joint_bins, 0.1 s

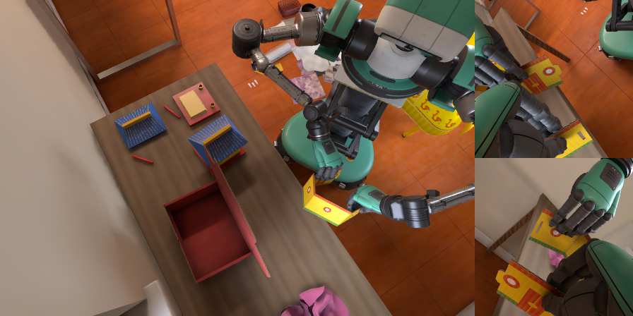R joints 108 57 -92 128 60 -41 28, 502 -27 180, 32 15 -94, 52 80 31, 0, tips 15 40 124, 21 53 125, 4 51 125, -12 49 122, -27 48 109. L joints 109 37 -83 80 116 -88 -83, 562 108 199, 25 6 -97, 56 81 19, 0, tips 15 -39 124, 20 -52 126, 4 -51 125, -13 -50 122, -28 -48 109. Torso joints 151. Base. Camera 901 -145 1135, -30 -16 -94, -47 88 0

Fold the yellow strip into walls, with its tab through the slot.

123 122 132 128 112 116 153 0 128 128 128 128 128 128 128 128 128 128 128 128 128 128 128 127 127 128 127 129 130 134 0 128 128 128 128 128 128 128 128 128 128 128 128 128 128 128 128 128 128 128
